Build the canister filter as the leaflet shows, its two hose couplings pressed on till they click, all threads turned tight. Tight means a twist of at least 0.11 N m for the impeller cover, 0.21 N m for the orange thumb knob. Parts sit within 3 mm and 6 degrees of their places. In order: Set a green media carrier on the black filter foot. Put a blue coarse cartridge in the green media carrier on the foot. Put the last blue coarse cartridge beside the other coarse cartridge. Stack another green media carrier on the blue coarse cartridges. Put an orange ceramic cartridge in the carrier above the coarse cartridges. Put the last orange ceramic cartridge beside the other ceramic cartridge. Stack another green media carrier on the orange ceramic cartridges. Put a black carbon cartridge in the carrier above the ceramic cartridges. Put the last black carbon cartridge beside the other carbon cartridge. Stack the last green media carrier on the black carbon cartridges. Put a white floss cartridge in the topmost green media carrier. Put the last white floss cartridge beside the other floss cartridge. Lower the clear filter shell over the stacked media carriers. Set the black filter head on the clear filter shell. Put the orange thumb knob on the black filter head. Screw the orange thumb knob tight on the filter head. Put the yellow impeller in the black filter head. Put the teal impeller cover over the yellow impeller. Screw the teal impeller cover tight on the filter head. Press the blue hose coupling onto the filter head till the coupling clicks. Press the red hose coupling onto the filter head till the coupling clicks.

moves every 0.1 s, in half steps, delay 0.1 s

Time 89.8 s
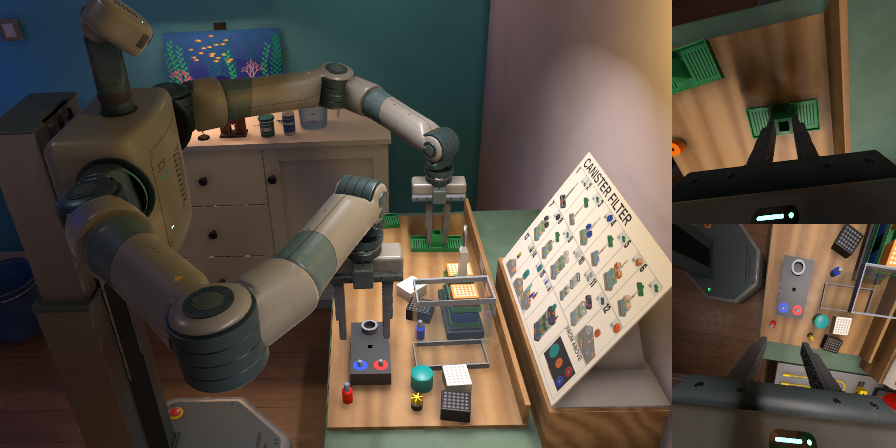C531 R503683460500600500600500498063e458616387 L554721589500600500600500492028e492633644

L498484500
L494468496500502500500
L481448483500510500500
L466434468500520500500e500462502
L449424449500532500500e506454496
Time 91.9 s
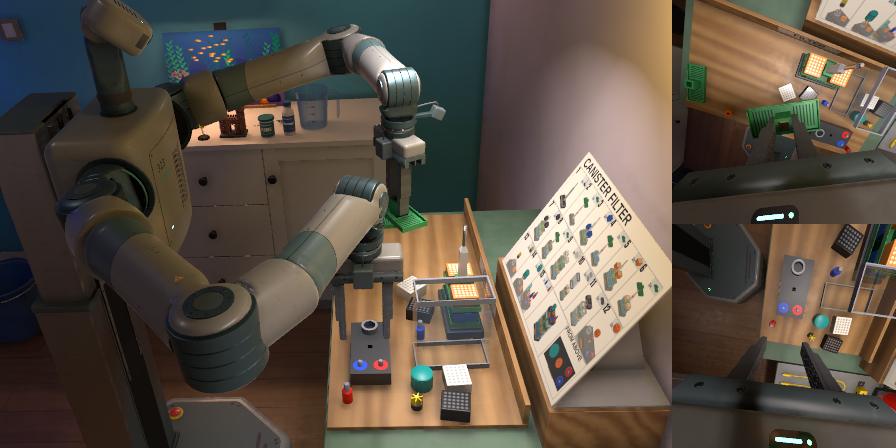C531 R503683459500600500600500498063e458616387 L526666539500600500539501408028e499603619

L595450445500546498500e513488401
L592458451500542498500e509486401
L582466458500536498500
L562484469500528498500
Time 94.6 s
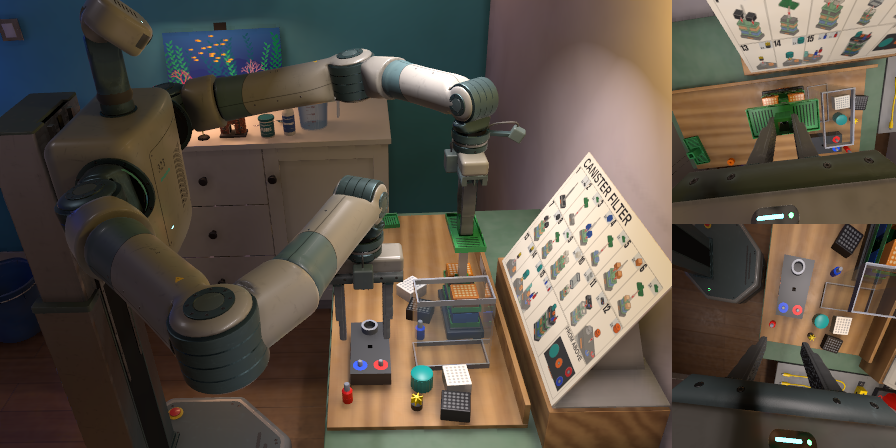C531 R503683459500600500600500498063e458616387 L556669519500600500498500400028e504608586

L498546502
L496540502
L496542502
L496554502
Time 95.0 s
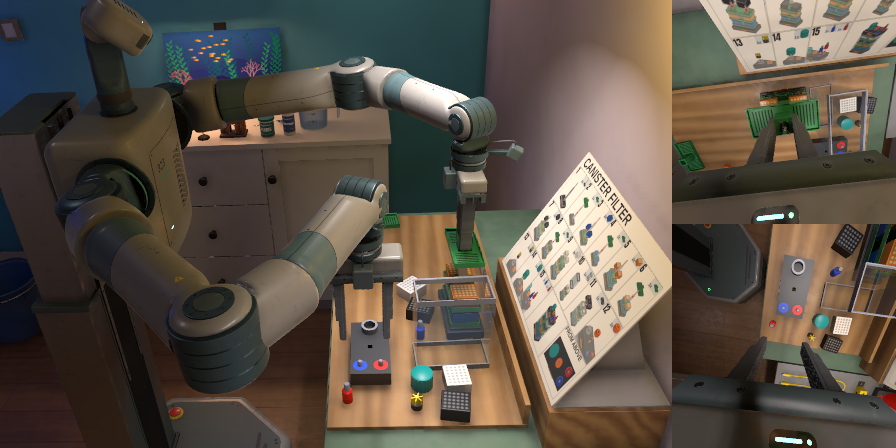C531 R503683459500600500600500498063e458616387 L556677519500600500499500400028e504613587

L498566502
L498568502
L498558502e502532492
L496544502
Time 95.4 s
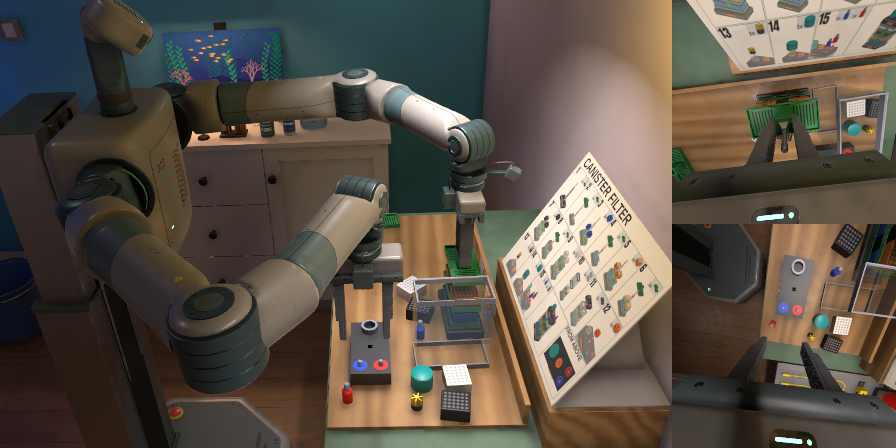C531 R503683459500600500600500498063e458616387 L556688518500600500498500400028e505619587

L496530502
L496516504
L498506504
hold
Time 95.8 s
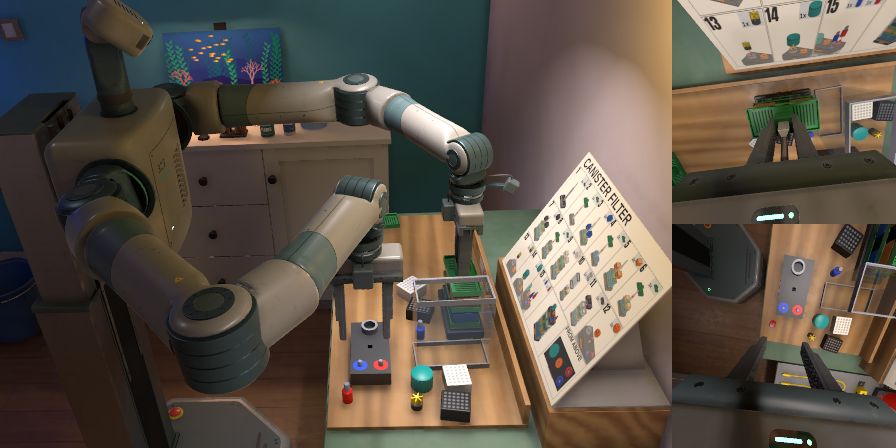C531 R502683459500600500600500498063e458616387 L556695518500600500498500400028e505622588

hold
L498500502500500500511
hold
hold
hold
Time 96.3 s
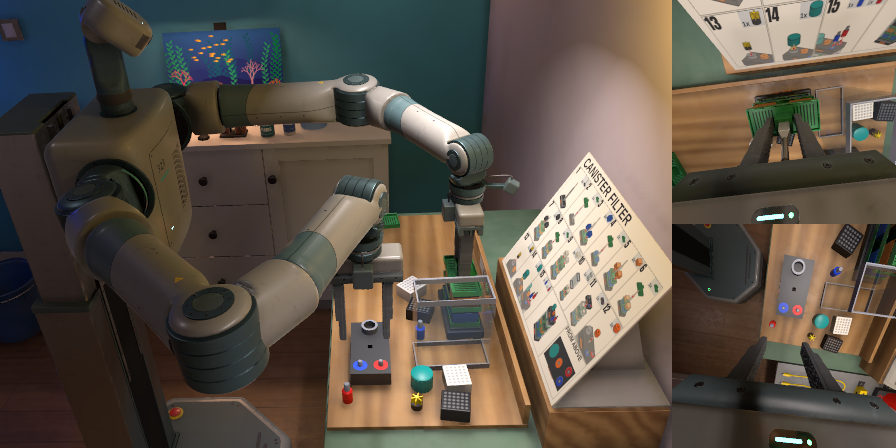C531 R502683459500600500600500498063e458616387 L556695519500600500498500400039e505623587

R504502500500502500500 L496488502
R518508497 L498474502
R540520494500506500500 L496458502
R562534489500508500500 L496446502
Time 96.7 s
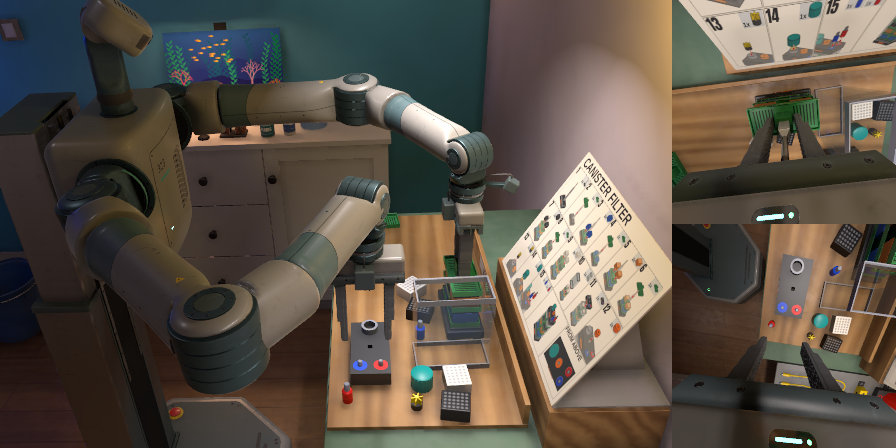C531 R504684459500600500600500498063e458617387 L556693519500600500498500400039e505622588

R583548484498512500503 L480444505
R601556479498512498500 L456448508
R611562478500514498500 L423458512e498472548
R617564476500514498500 L395464517e497468560
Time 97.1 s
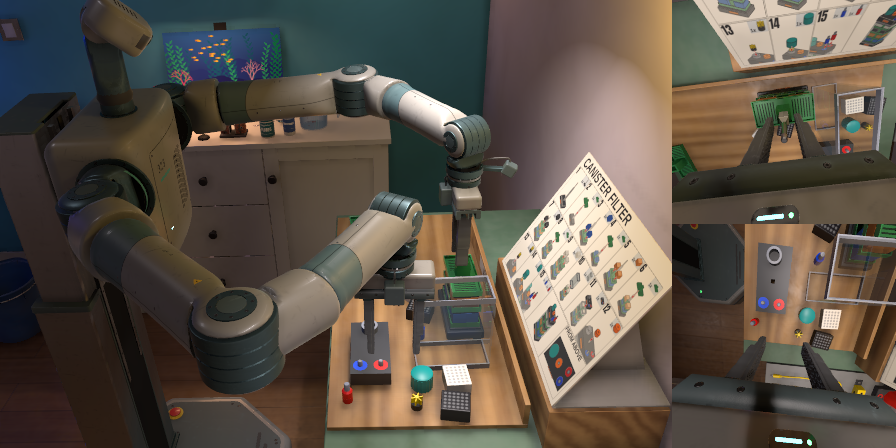C531 R517691456499600500600501492066e463621391 L553685519500600500498500400039e505617590

R609564478500514498500 L379468528
R597562481498512496500 L376472548
R573554486498510496500 L388470572500498502500
R544546492 L399470591
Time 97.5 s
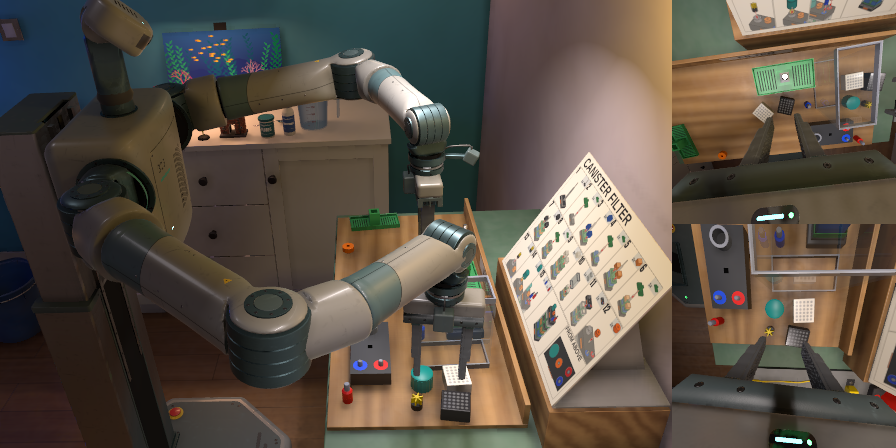C531 R534702453498600501599502484066e471627398 L537680522501600500498500400039e504611603

R520532497 L413470607e474480612
R504518500 L424472614
L432472620
L438472623
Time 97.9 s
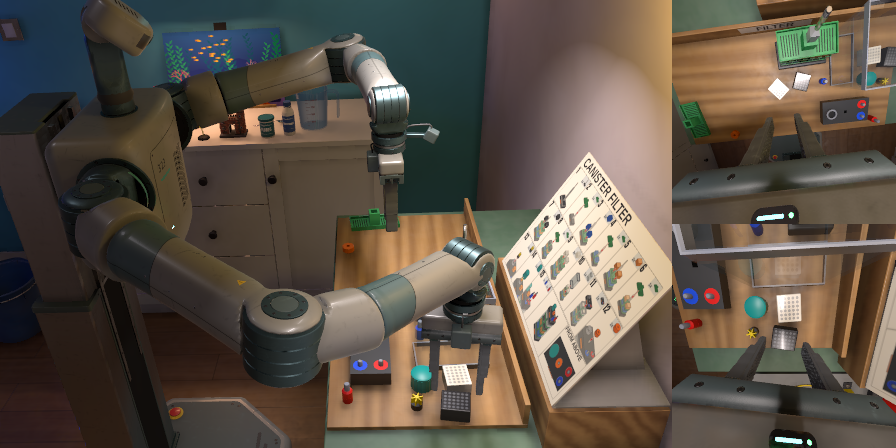C531 R542710451500600500598500481066e474630401 L519674540501600499499499400039e499608623

R498498502 L446474621500498502500
L454476613
L463482592e454494580
L473486567
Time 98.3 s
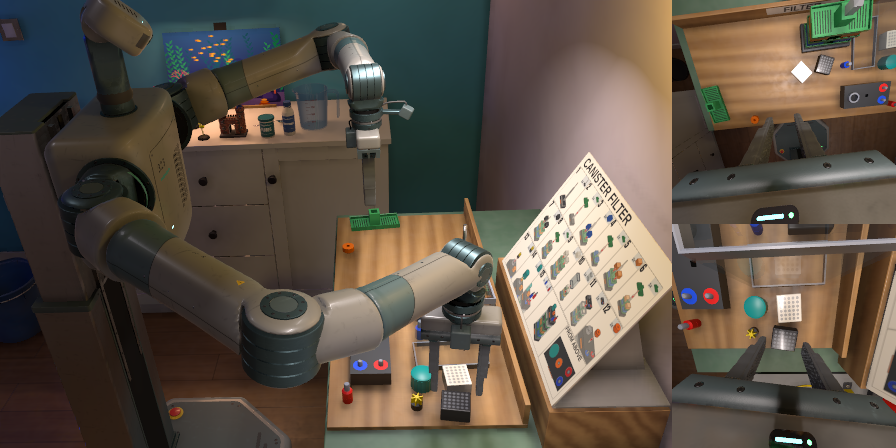C531 R542710451500600500598500481066e474630401 L510670558501600499500499400039e491607643

L482490541502500502500
L491494520
hold
hold
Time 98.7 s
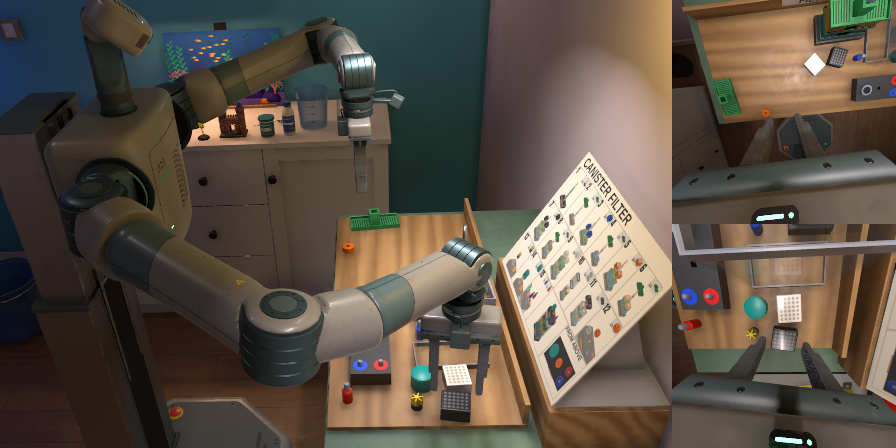C531 R542710451500600500598500481066e474630401 L506668569500600500500500400039e486606651

hold
hold
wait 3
R498510500
R498524500
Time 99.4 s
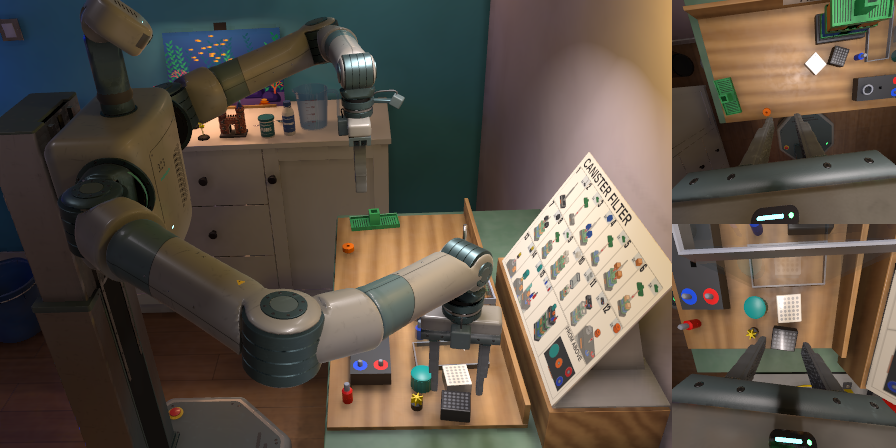C531 R542710451500600500598500481066e474630401 L506668569500600500500500400039e486606651

R498542500
R498552500
R498548500
R498538500
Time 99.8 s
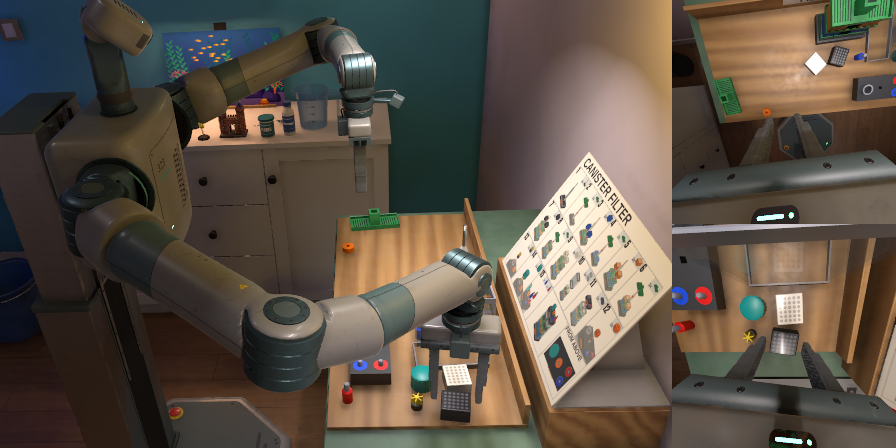C531 R542716451500600500598500481066e474633402 L506668569500600500500500400039e486606651

R498522500 L496498500
hold
hold
R498498500500500500485 L498498500
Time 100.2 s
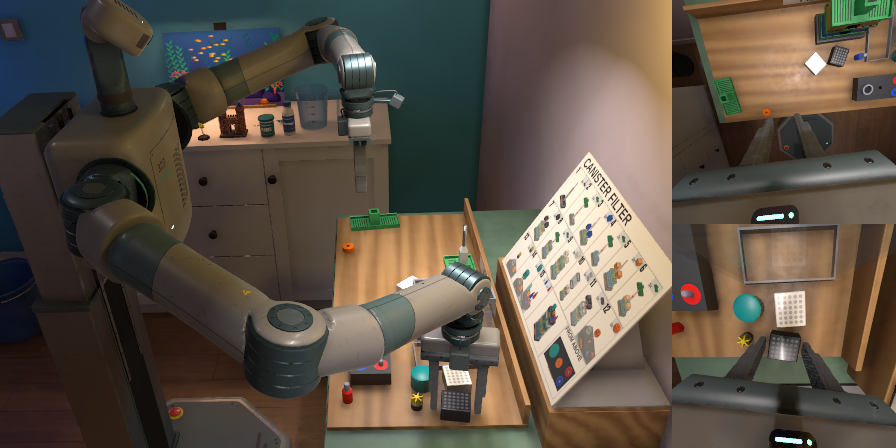C531 R542722451500600500598500481066e474636402 L506668569500600500500500400039e486606651

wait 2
R498498502500500500497
hold
R498498502500500500496
R498498500500500500508
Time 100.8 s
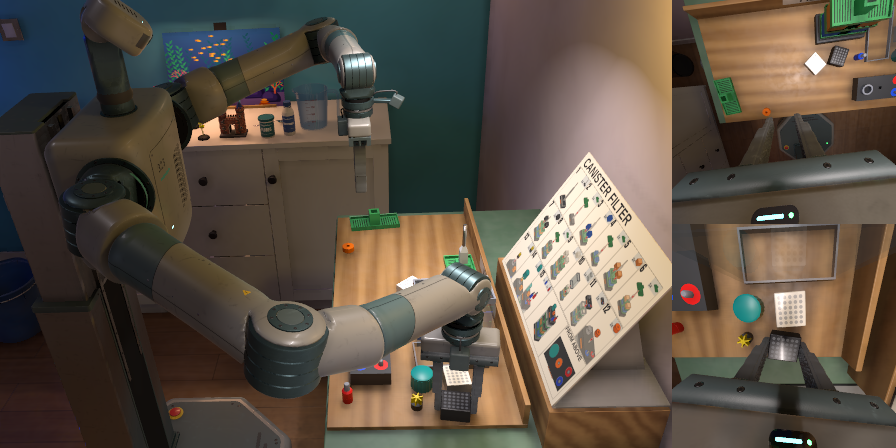C531 R542722451500600500598500481052e474636402 L506668569500600500500500400039e486606651

Re506494506
hold
hold
hold
hold
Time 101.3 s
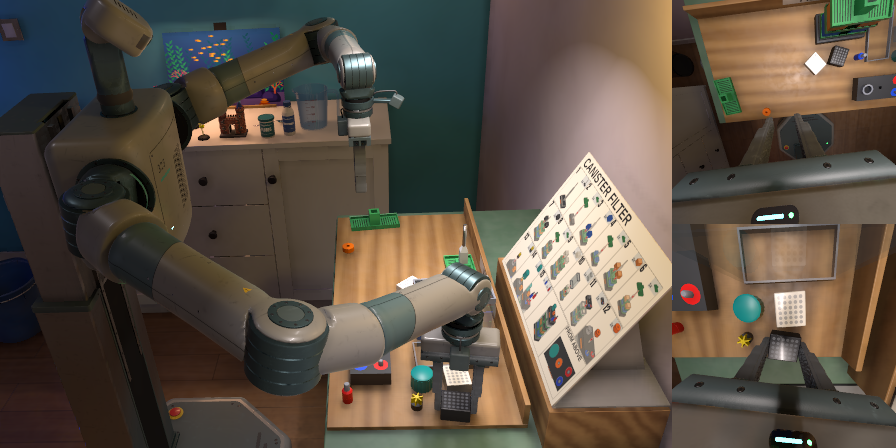C531 R542722451500600500598500481052e475635403 L506668569500600500500500400039e486606651

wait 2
R498484502
R498466502
R498438502
R496416500
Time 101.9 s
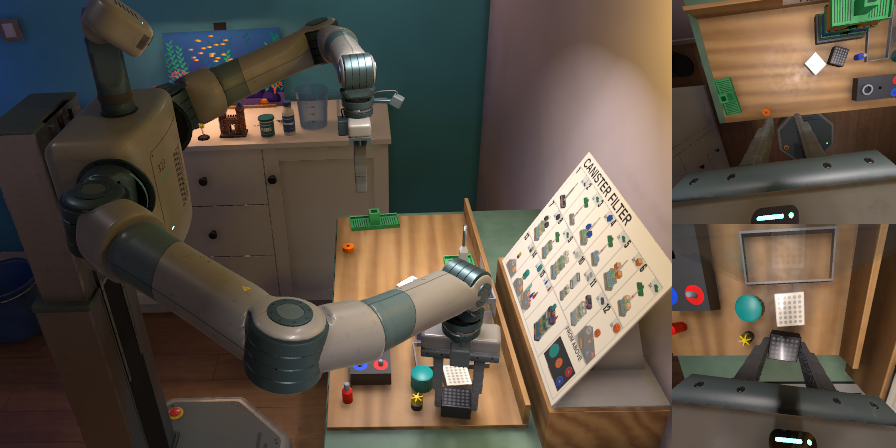C531 R542719451500600500598500481052e474634402 L506668569500600500500500400039e486606651

R498394500
R498378500
R500368504500498500500
R501368510
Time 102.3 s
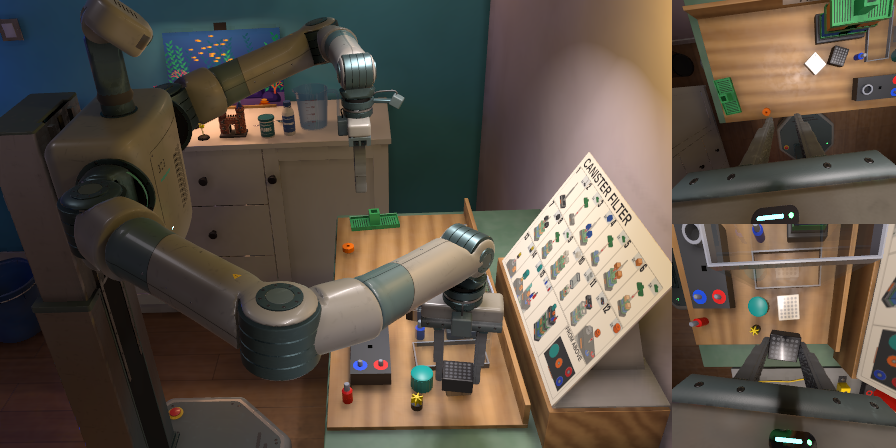C531 R542700451500600500598500481052e474627401 L506668569500600500500500400039e486606651

R503370526500498500500
R506378546500496500500e526438537
R514396569500494500500
R521416591500492500500
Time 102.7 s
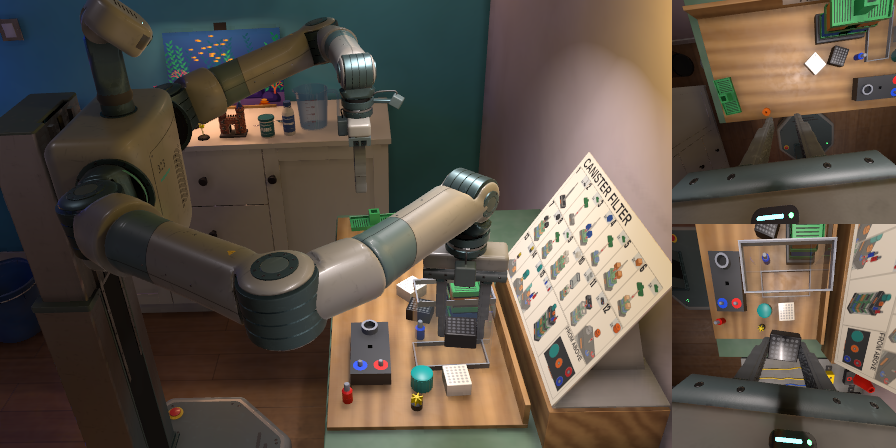C531 R543679456500600500598500483052e475616403 L506668569500600500500500400039e486606651

R526444611500490500500
R528468621500488500500
R529490627500488500500
R529504627500488500500
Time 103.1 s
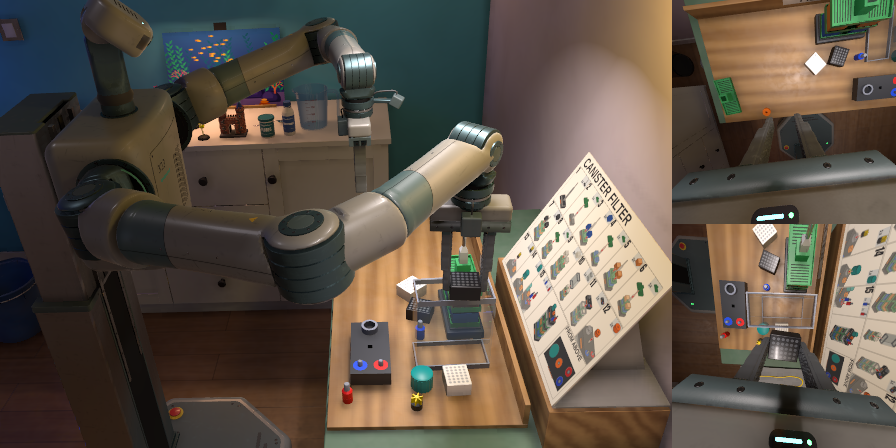C531 R548670472500600500599500488052e484610416 L506668569500600500500500400039e486606651

R529516627500490498500
R526524623500490498500
R524534607500490498500
R519540587
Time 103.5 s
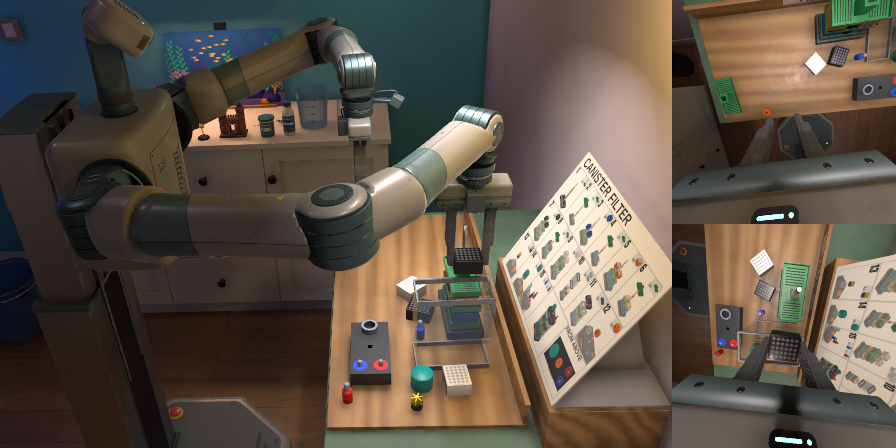C531 R553673497499600500600501495052e493611434 L506668569500600500500500400039e486606651

R511540558502494498500
R506538532
R501528512
R498520502
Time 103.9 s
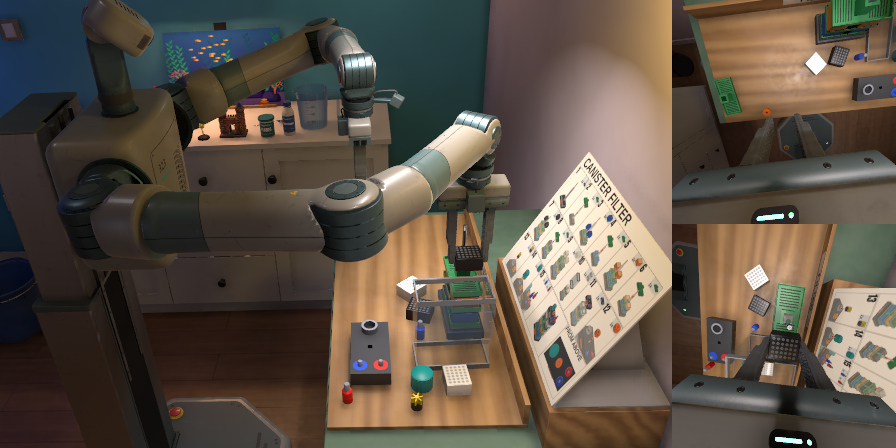C531 R556680507500600500600500499052e497615444 L506668569500600500500500400039e486606651

R498510500500500500500
R498504498
hold
hold
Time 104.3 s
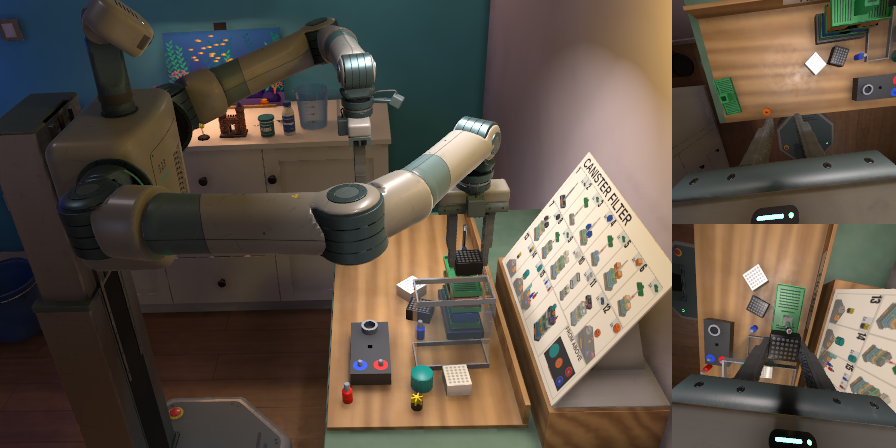C531 R556682507500600500600500499052e497616445 L506668569500600500500500400039e486606651

hold
hold
hold
R496498498
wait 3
R498506498
R498516500498500500500
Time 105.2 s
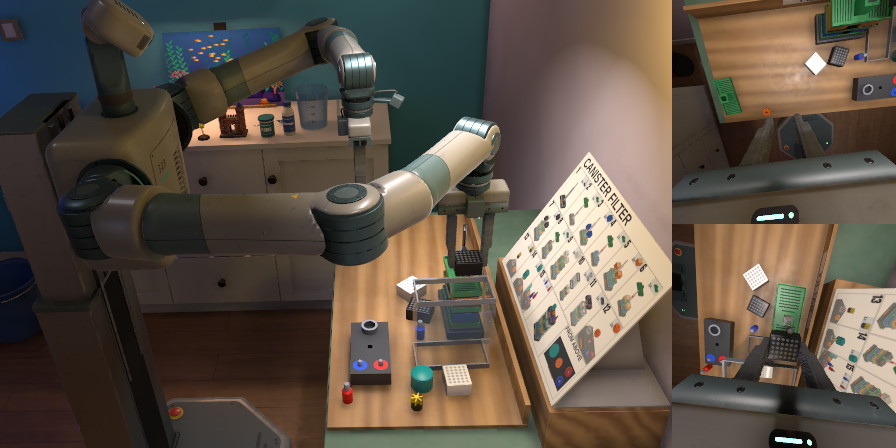C531 R556682507500600500600500499052e497616445 L506668569500600500500500400039e486606651

R498528502
R498534504
R498536504
R496532504
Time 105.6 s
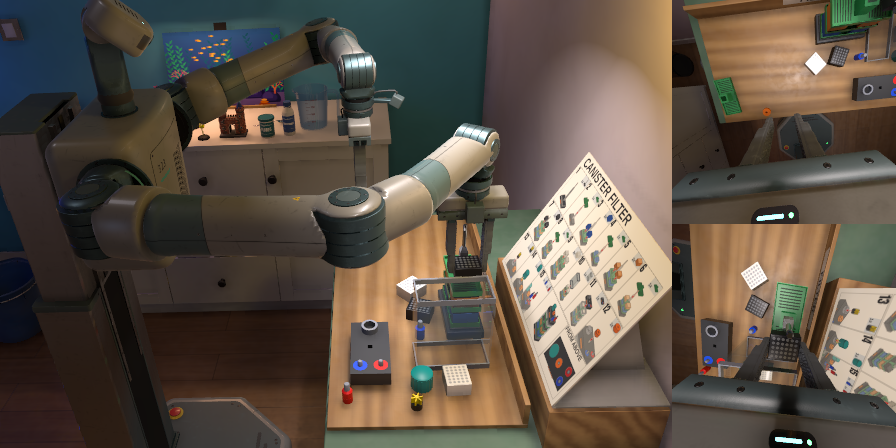C531 R556686507500600499600500499052e498618445 L506668569500600500500500400039e486606651

R496526502
R496520502
R498518500
R498516500
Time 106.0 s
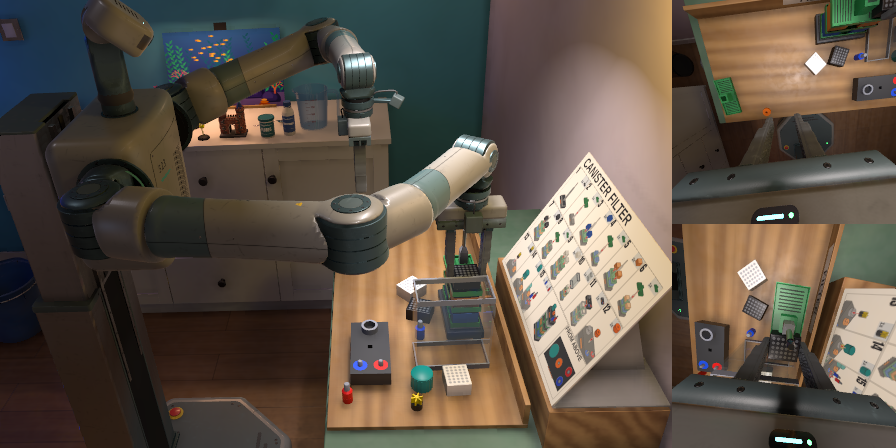C531 R556692508500600499600500499052e498621446 L506668569500600500500500400039e486606651

hold
hold
hold
hold
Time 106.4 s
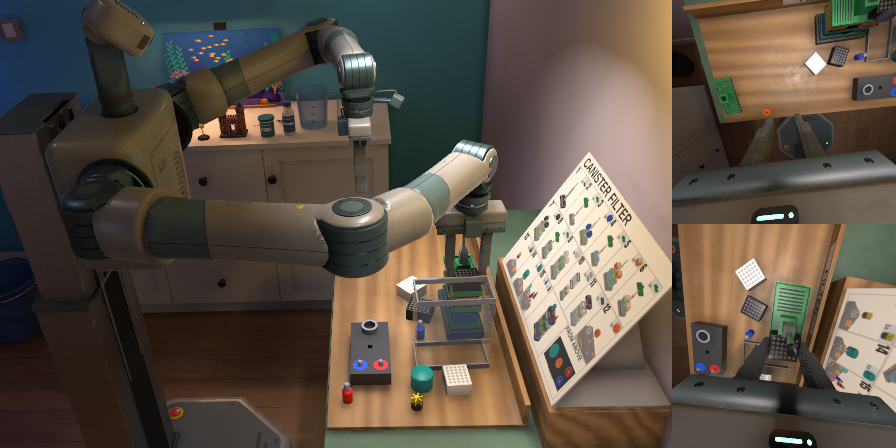C531 R556694508500600499600500499052e498623446 L506668569500600500500500400039e486606651

R498498498500500500511
hold
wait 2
R496490498
R496476498e500482504
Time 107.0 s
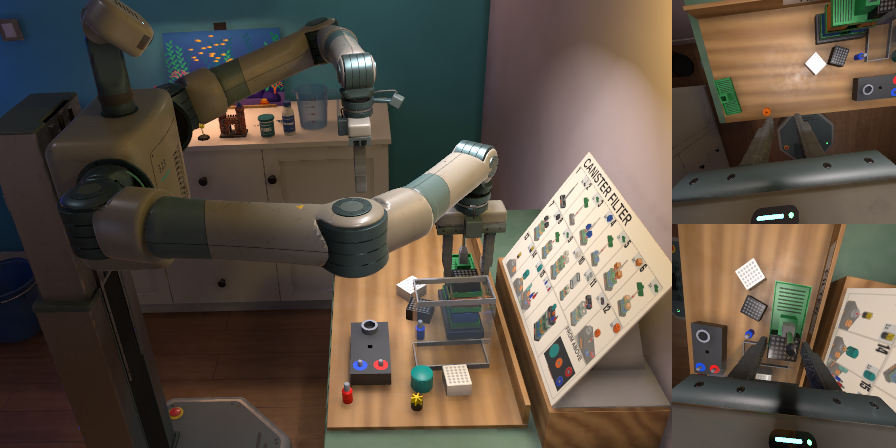C531 R556694508500600499600500499063e498623446 L506668569500600500500500400039e486606651

R494460498500502500500
R490450495502504500500
R469446488504508500500
R443448477510514499500
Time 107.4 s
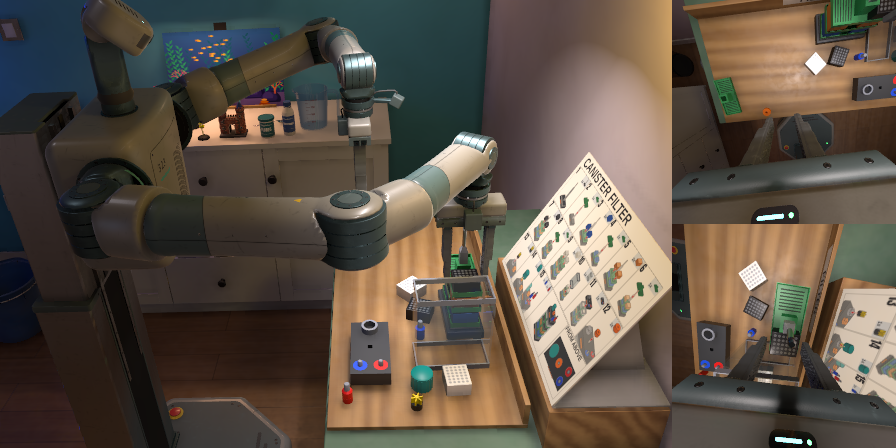C531 R555689508500600499600500498063e498619445 L506668569500600500500500400039e486606651

R416452470514520499497
R400456469518526499500
R405460485520528499500
R425466514520528497500
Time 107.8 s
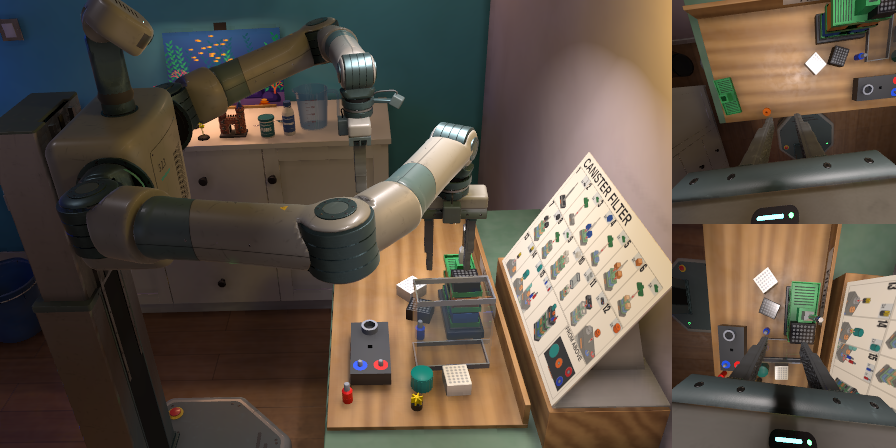C531 R544680504502600506599499487060e492615430 L506668569500600500500500400039e486606651

R452476545520526497500
R478488571516524497500
R496516578514520497500
R504554572512516497500
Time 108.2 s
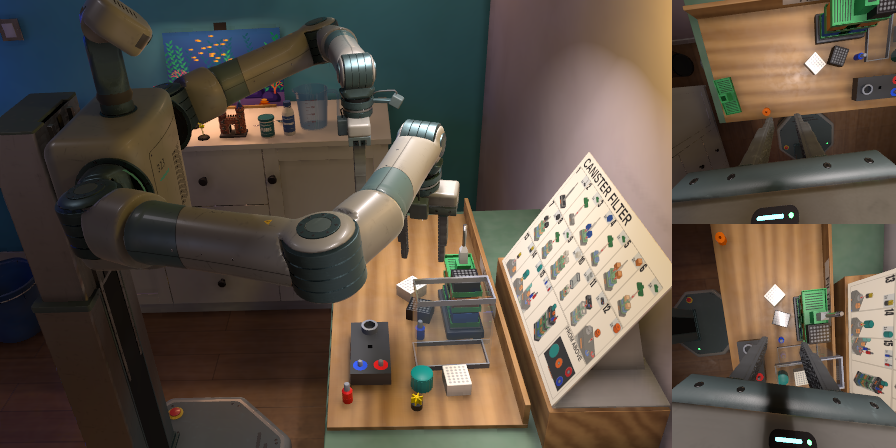C531 R534676507506599516596499473060e489615423 L506668569500600500500500400039e486606651

R503590552508512500500
R502614534506508500500
R501618518
R499612510e502562508
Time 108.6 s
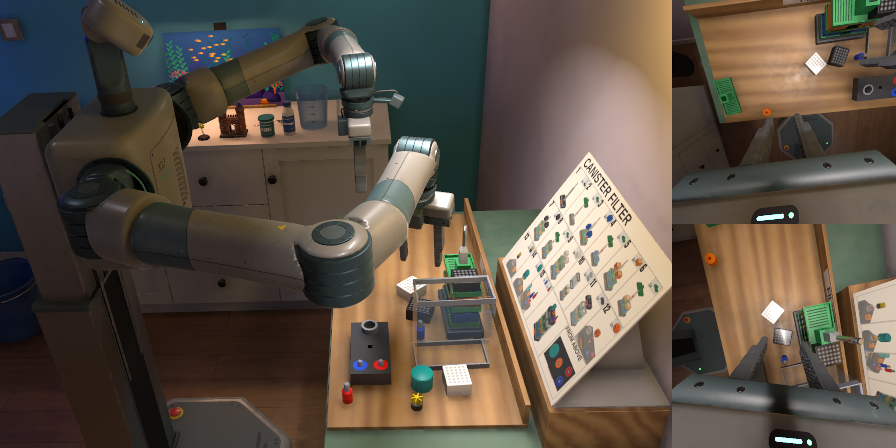C531 R535689519508597521593500463060e492623428 L506668569500600500500500400039e486606651

R498592504502500498500
R498568500
R498540498
R498520498
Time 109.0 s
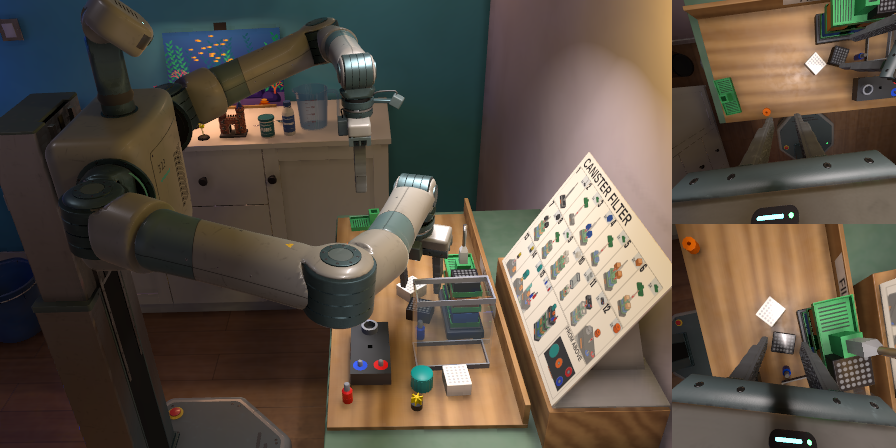C531 R535706521509597523593501463060e492633429 L506668569500600500500500400039e486606651

hold
hold
hold
hold
hold
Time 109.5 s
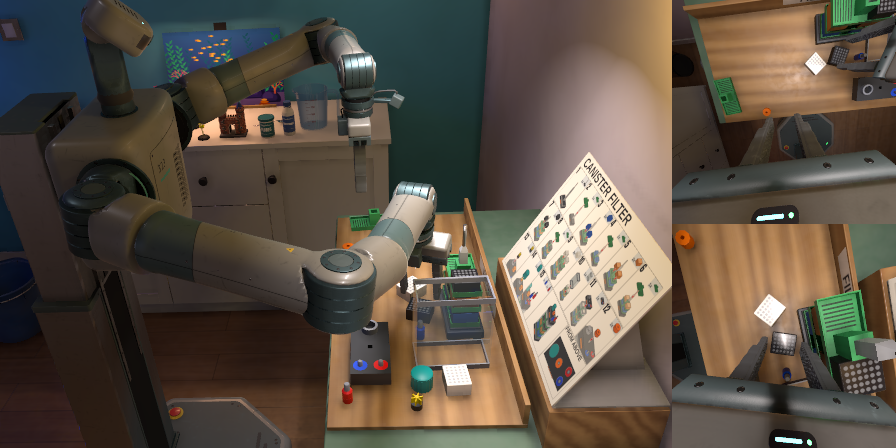C531 R535709521509597523593500463060e492634429 L506668569500600500500500400039e486606651

R498510500
R498524500
R498542500
R498552498
R498548498
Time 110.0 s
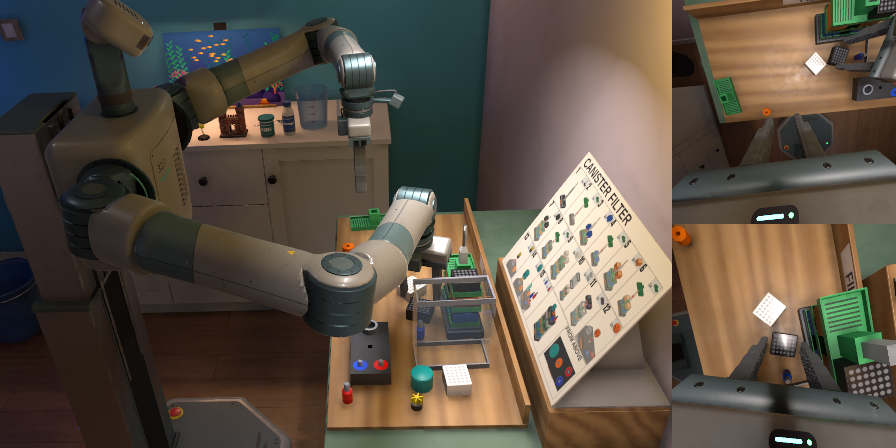C531 R535713521509597523593500463060e492637430 L506668569500600500500500400039e486606651

R498538498
R498522500
hold
R498502500
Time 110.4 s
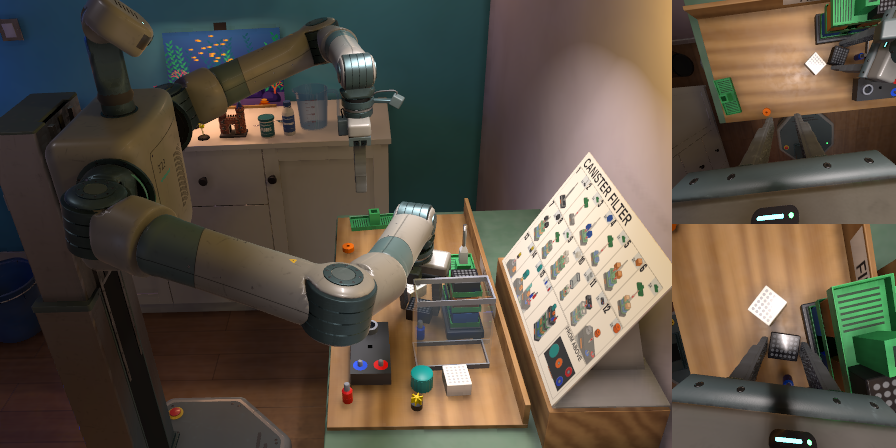C531 R535720521509597523593500463060e491641430 L506668569500600500500500400039e486606651

R498500498500500500491
R498498498
hold
R498498500500500500497
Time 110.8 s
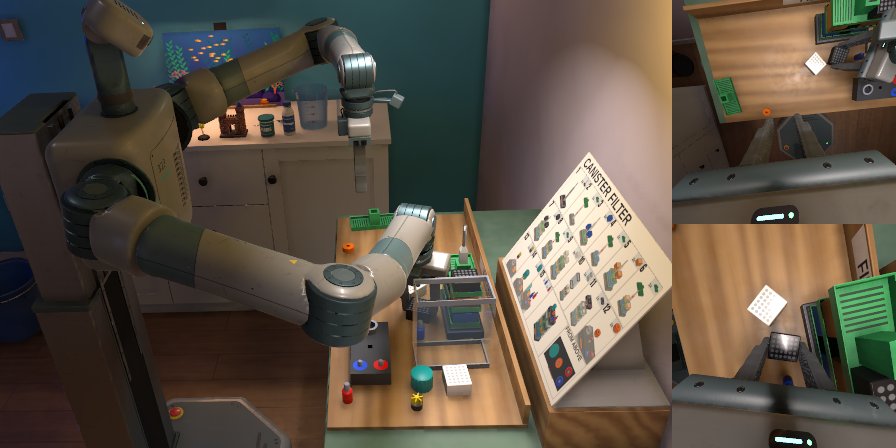C531 R535721521509597523593500463053e491641430 L506668569500600500500500400039e486606651

hold
hold
R498498498500500500496
R498498498500500500508
hold
hold
hold
R498498500
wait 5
R498498500
hold
hold
R498484500
R498466500
R498438500
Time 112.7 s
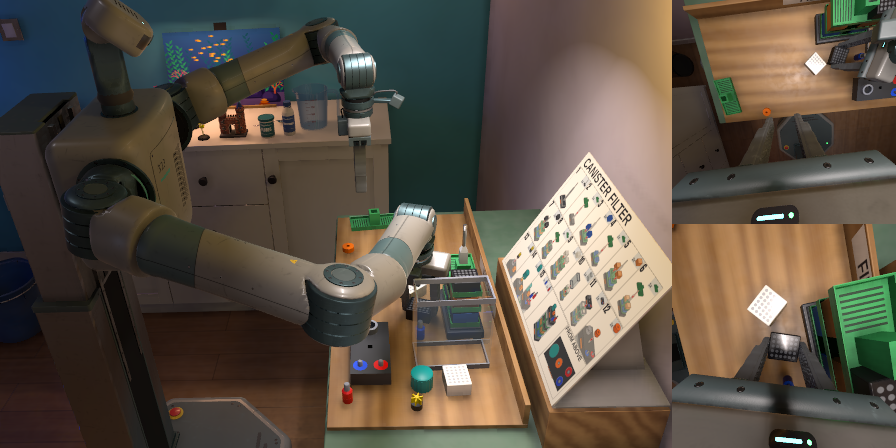C531 R535721521509597523593501463052e491641430 L506668569500600500500500400039e486606651

R498416502
R498392506500498500500
R497380512500496500500
R499374526500494500500e513426521
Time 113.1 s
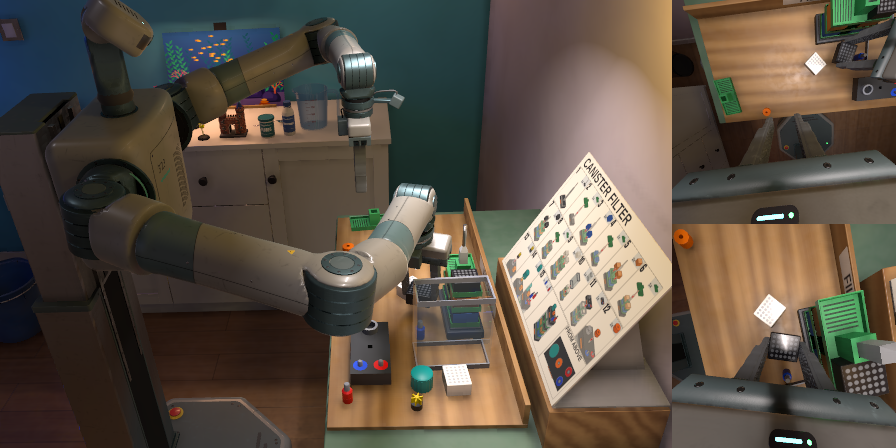C531 R535708521509597523593500463052e492634430 L506668569500600500500500400039e486606651

R498382542500490500500
R499406560500486500500
R500436574500482500500
R514458571500478500500
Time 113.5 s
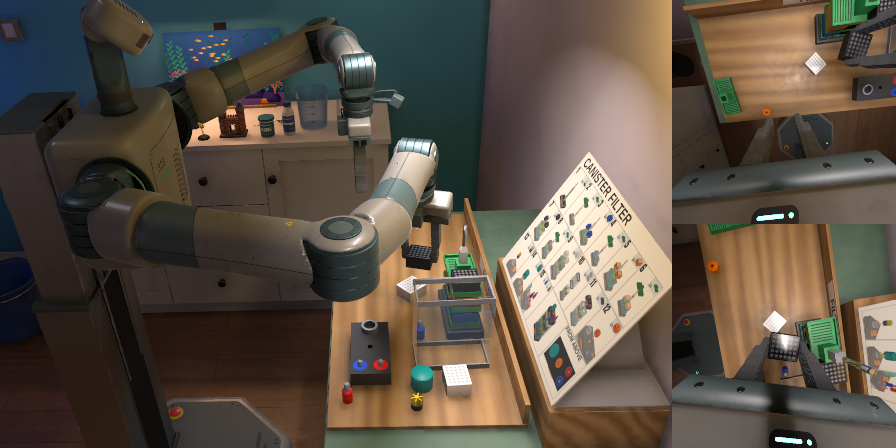C531 R535688528507597523595500468052e494622435 L506668569500600500500500400039e486606651

R531468554500476500500
R555470519500474498500
R573470488500472498500
R580474466502474498500
